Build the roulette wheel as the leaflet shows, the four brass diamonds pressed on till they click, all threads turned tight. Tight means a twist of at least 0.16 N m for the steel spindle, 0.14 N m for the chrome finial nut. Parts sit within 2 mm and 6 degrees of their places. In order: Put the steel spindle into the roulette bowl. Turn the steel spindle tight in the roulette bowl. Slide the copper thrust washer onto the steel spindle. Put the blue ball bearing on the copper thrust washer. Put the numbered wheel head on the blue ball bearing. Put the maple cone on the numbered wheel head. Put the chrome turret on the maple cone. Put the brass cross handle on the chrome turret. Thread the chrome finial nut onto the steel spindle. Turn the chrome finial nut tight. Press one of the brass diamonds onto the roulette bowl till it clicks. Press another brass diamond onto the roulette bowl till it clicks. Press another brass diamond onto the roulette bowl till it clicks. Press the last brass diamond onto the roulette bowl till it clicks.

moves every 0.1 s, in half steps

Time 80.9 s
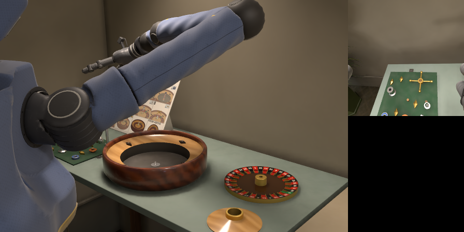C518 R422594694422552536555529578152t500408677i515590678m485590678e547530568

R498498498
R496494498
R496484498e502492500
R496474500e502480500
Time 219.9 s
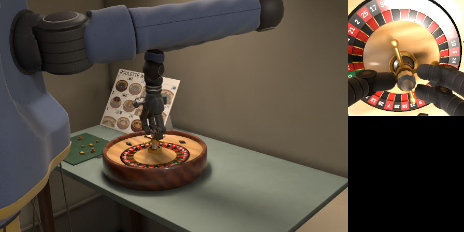C518 R476644635496600509457491590025t500476658i515523660m485523660e559523565

R500496500498410500500
R498496500500410500500e498494500
R498498500500412498500
R498496500500410498500
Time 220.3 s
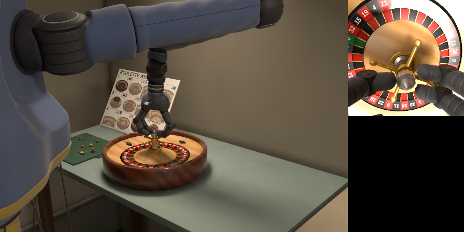C518 R476644635492600503407492535025t500476658i515523660m485523660e559522566

R498498498500408498500e495492509
R498496500500408498500
R498496502500408498500e487486523
R496496500500404500500
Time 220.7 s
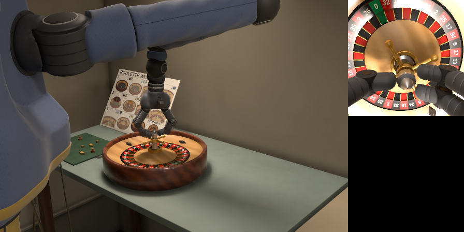C518 R476643635493600498406493466025t500476658i515523660m485523660e557519570

R498498500500402498500e487486523
R498498500500402498500
R496496500500404498500e487486521
R496496498500404498500
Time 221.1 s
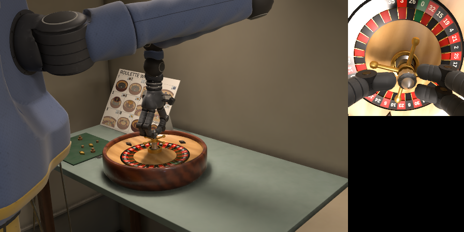C518 R476644635496600495447493415025t500476658i515523660m485523660e554515575

R496496500502402500500e486486518
R496496500502402500500
R496496500502402500500
R496496500500402500500e493488509
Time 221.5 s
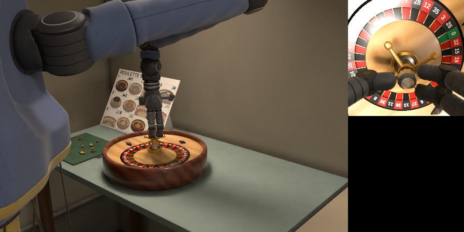C518 R476643635501600495519495402025t500476658i515523660m485523660e551512579

R496496498500402500500
R494498497502402500500e496492503
R497498496502404500500
R496496498502406500500e500494496
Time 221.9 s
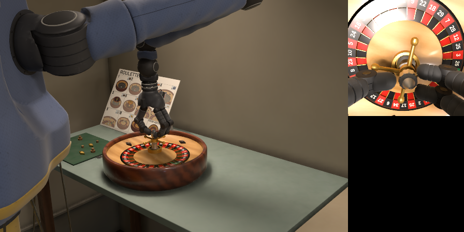C518 R476643635504600498586495449025t500476658i515523660m485523660e550509580

R496496498500408502500
R498496498500408502500e501494492
R499498496500410502500
R496498498500442500500
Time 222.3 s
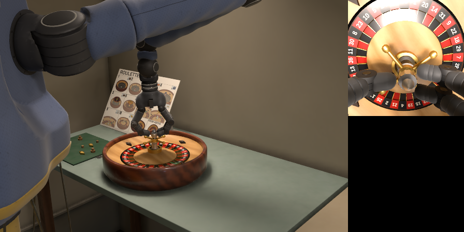C518 R476643635503600500599496517025t500476658i515523660m485523660e550507579

R498498498500480500500
hold
hold
R496496498t500503500i500497500m500496499
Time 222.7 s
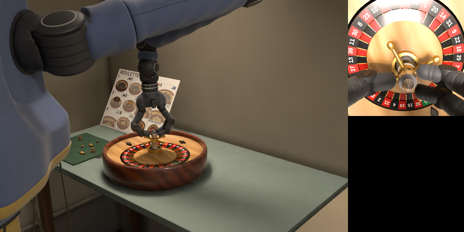C518 R476643635503600501597497526025t500476658i515523660m485523660e550508579

Rt500505500i500495500m500495499
Rm500495500
Rt500503500i500495500m500495500
Rt500498500i500499500m500499500
Rt500502498i500497498m500497498
Rt500507496i500494497m500494497
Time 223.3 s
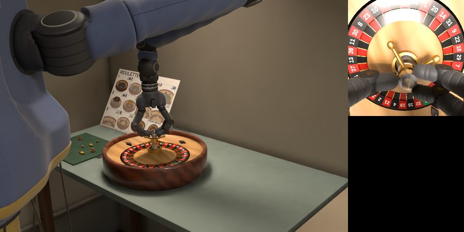C518 R476643635503600501597497525017t500479658i515518660m485519660e550507579

Rt500511494i500492495m500491495
R496496500500504500500i500492496
R498496500500536500500t500510495i500491496m500490496
R498496500500572500500e502508498
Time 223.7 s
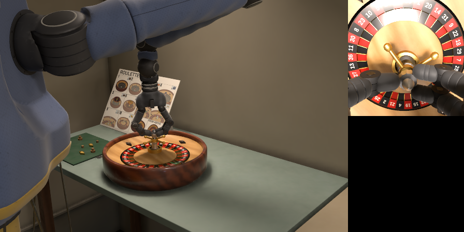C518 R476643635503600500599497514014t500481657i515518659m485518660e550508579

R498496500500590500500
R498498500502594500500t500510495i500491496e505510495
R498498500502594500500
R498498500500596500500
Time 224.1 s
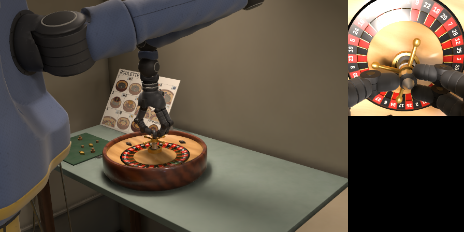C518 R476643635503600498579497439014t500481658i515518660m485518660e550509579

R498498500500598500500e509516491
R498498500500598500500
R498498498500596500500
R498498498502598500500e512516483
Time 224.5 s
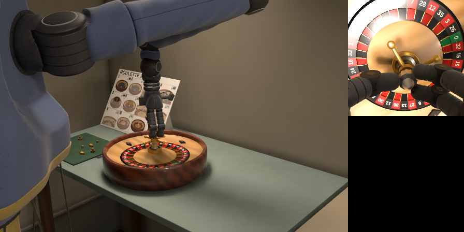C518 R476643635501600497526496403014t500481658i515517660m485518660e552513578

R498498498502598500500
R498498498502596500500
R498498498500596500500e512516483
R498498498500594500500
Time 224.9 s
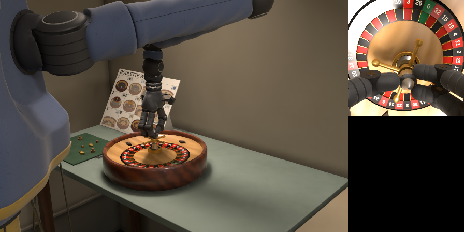C518 R477643635498600497445497416014t500481658i515517660m485518660e554516575

R498498498502594500500e510514481
R499498496502594500500
R497498496500594500500
R496498498500594498500e507512491
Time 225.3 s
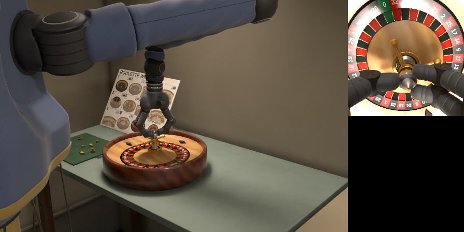C518 R477643635496600500404496473014t500481658i515517660m485517660e556519571

R496498498500592498500
R496498498500592500500e508510487
R496498498500594500500
R496498498500594498500e505510495
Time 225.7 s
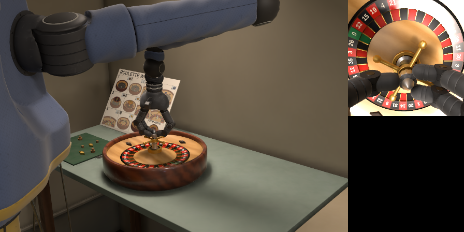C518 R477643635497600502406496535014t500481658i515517660m485517660e557520570

R496498498500592498500
R494498497500590498500e502508500
R496498498500590500500
R496498498500590500500e502506498
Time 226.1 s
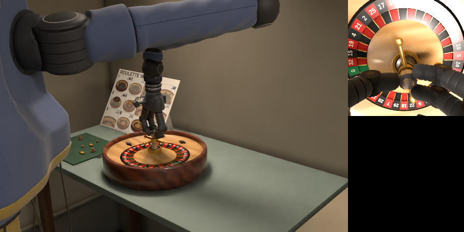C518 R476644635498600503451496587014t500481658i515517660m485517660e557522570

R496498498500590500500
R494498499500590498500
R496498500500580500500e495504507
R496498500500548500500m500490494
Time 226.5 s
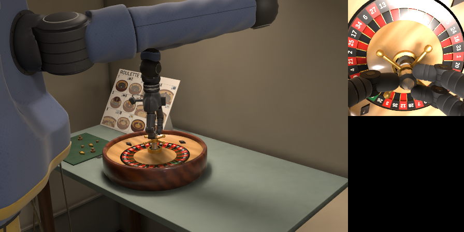C518 R476644635501600504518496598014t500481658i515517660m485517660e557523571

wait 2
Rt500509496
Rt500505498i500496498m500495498
Rt500499500i500500501m500500501
Rt500498500i500502500m500502500
Rt500497500i500503500m500503500
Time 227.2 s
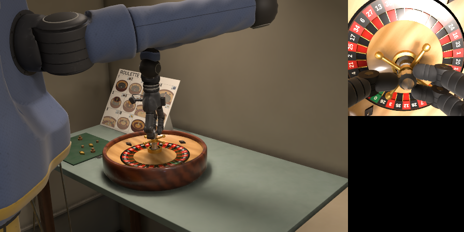C518 R476643635501600504521496598018t500479658i515518660m485519660e556522572

Rt500497500i500504500m500504500
Ri500503500m500503500
Ri500503500m500503500
hold
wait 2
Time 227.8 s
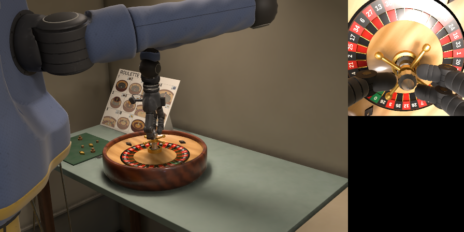C518 R476644635501600504521496598024t500476658i515523660m485523660e556522572

R498496498500476500500
R498498498500440500500
R498498498500416500500e503500490
R500498498500410500500
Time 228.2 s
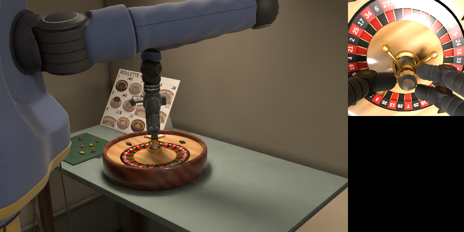C518 R476644634500600504482496598025t500476658i515523660m485523660e557522571

R498496500500410500500
R498496500500410500500e501496494
R498496500500410500500
R498496500500410498500
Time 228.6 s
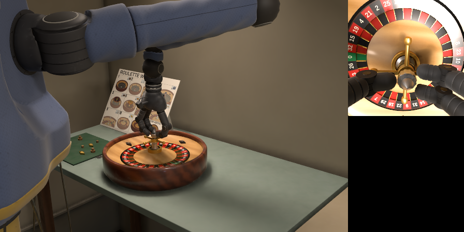C518 R476644635498600503429496571025t500476658i515523660m485523660e557521569

R498498498500408498500e498494502
R498498500500408500500
R498498500500408500500e496492503
R498496500500406500500
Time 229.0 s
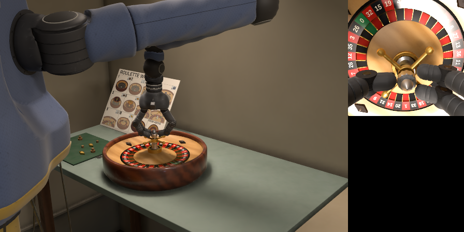C518 R476644635497600501400497499025t500476658i515523660m485523660e557519571

R498496502500406500500
R498498500500406500500e493492509
R496498500500406498500
R496496500500406498500
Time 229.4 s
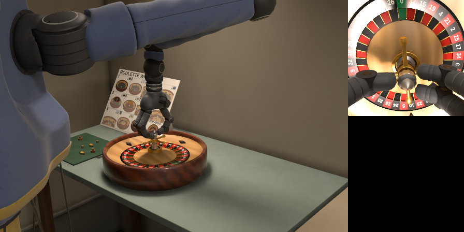C518 R477644635497600499420497440025t500476658i515523660m485523660e555517573

R496496500500408500500e493490509
R496496500500406500500
R496496498500404498500
R496498498500402498500e490488513
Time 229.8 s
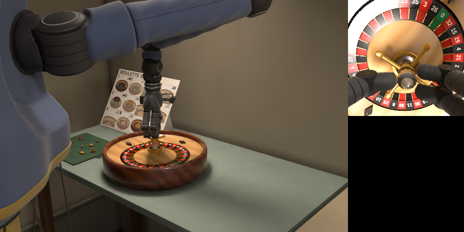C518 R476644635500600497489497401025t500476658i515523660m485523660e553514576

R496498500500402500500
R496496500500402500500
R496496498500404500500e491490509
R496498498500404498500
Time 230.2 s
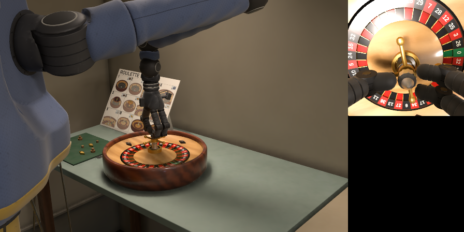C518 R476644635502600498560497420025t500476658i515523660m485523660e551511578

R494498497500404498500
R496498498500404500500e498492498
R498496498500406500500
R499496496500408500500
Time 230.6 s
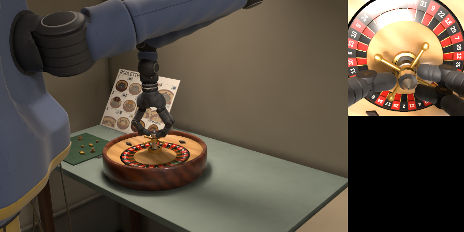C518 R476644635504600500598496481025t500476658i515523660m485523660e550509579

R497496496500410500500e503494492
R496498498500438500500
R496498498500476500500
R498498498
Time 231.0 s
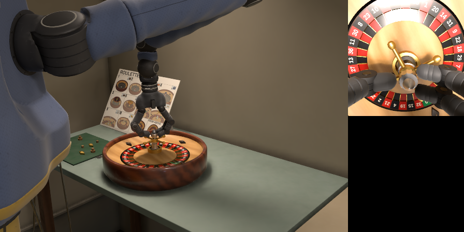C518 R476644635503600501597496526025t500476658i515523660m485523660e550507579

hold
hold
hold
Rt500506501i500495500m500495500
hold
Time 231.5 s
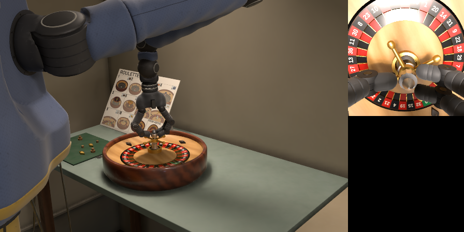C518 R476644635503600501597497525020t500479659i515521660m485521660e550507578

Ri500495500m500495500
Rt500498500i500499500m500494500
Rt500502497i500497498m500497498
Rt500507495i500494496m500494496
Rt500510495i500492496m500494496
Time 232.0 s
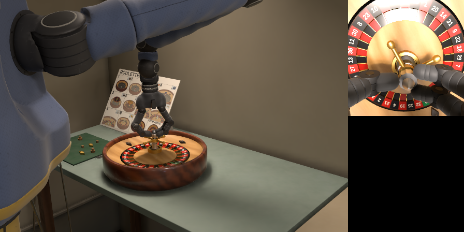C518 R476644635503600501597497525015t500480658i515518659m485517660e550507578

Rt500507497i500494498m500495498
R498494500500514498500t500507497i500494498
R498496500500552500500
R498496500500582500500t500508496i500493497m500493497e504510499
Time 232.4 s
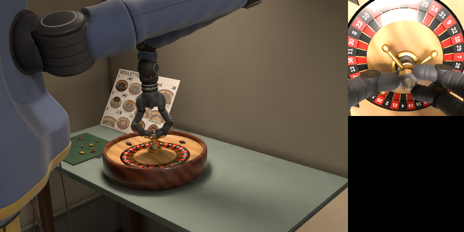C518 R476644635503600500600497499015t500481658i515518660m485517660e550508579

R498496500500592500500t500509496i500492497
R498496500502594500500t500511495i500491496m500492496
R500496500502596500500t500511494i500490495m500491495e505510493
R500496500500596500500
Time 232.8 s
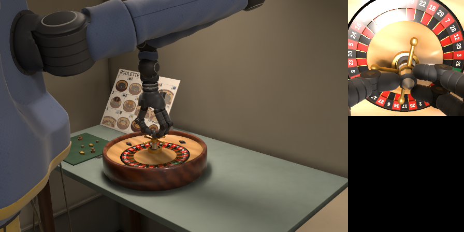C518 R476644635503600499580497440014t500481658i515517660m485517660e551510579

R500496500500596500500
R500496500500598500500e509516489
R500496498502598500500
R500496498502598498500e510514487
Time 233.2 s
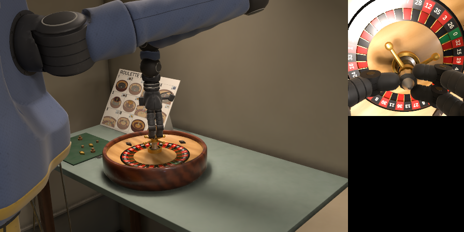C518 R476644635501600497509497400014t500481658i515517660m485517660e552513577

R500496498500598500500
R500496498500598500500e512516483
R500496496502598500500
R499498496502596498500e515514480
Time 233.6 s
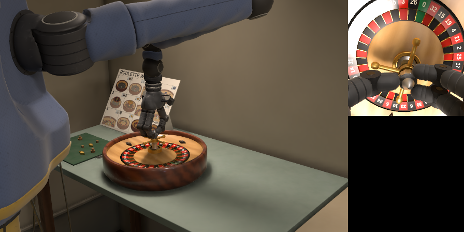C518 R477644635498600498438497421014t500481658i515517660m485517660e554516575

R499498496500594500500
R499496496500594500500e512512481
R499496496502594498500
R499498496502594498500e508512487
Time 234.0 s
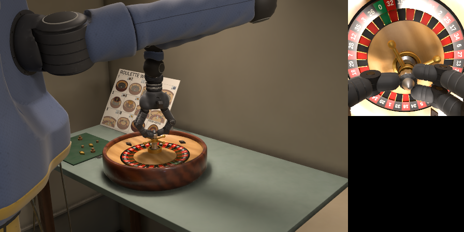C518 R477644635497600499402497482014t500481658i515517660m485517660e556518572

R497498496500594500500
R497498496500592500500
R497496496502592500500e505510489
R497496496502592498500
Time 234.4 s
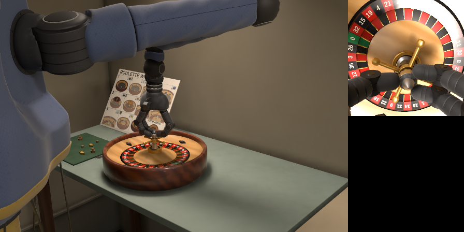C518 R477644635497600502414497551014t500481658i515518660m485517660e557521570

R497498496500590498500
R497498496500590500500e503508494
R496496498500590500500
R496496498500590500500
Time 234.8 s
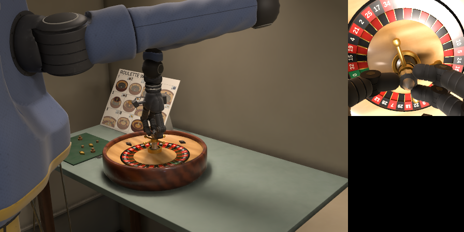C518 R477644634498600503458496591014t500481658i515518660m485517660e557522569

R494498497500590500500e497506506
R494498497500590498500
R496496498500566498500
R496496498500528500500
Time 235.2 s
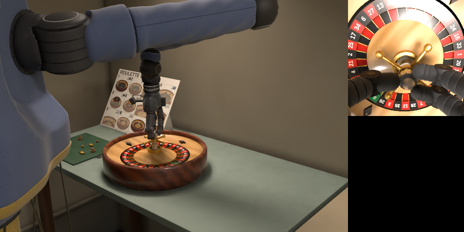C518 R476644634501600504520496598014t500481658i515518660m485517660e557523571

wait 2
Rt500508497i500493497m500493497
Rt500502499i500498499m500498499
Rt500499500i500501500m500501500
Rt500498500i500502500m500502500
Rt500496500i500503500m500503500
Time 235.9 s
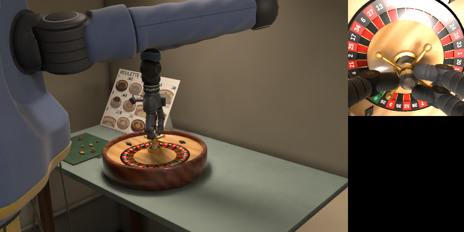C518 R476644634501600504521496598017t500479658i515519660m485519660e557523571

R498498500i500503500m500503500
Ri500503500m500503500
hold
Rt500499500
hold
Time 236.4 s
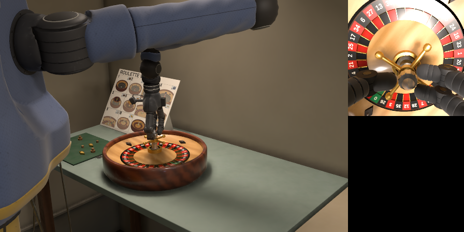C518 R476644634501600504521496598024t500476658i515523660m485523661e557523571

R498496498500492500500
R498496498500460500500e501496494
R498498498500426500500
R498498498500412500500
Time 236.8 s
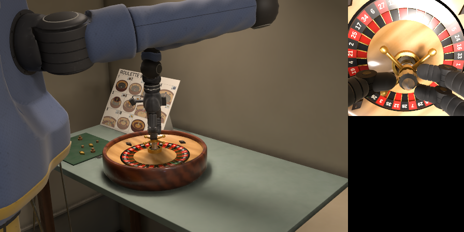C518 R476644634500600504491496600025t500476658i515523660m485523661e557523570

R500496500500410500500e503496490
R500496500500410500500
R498496500500410500500
R498498500500410498500e498494502
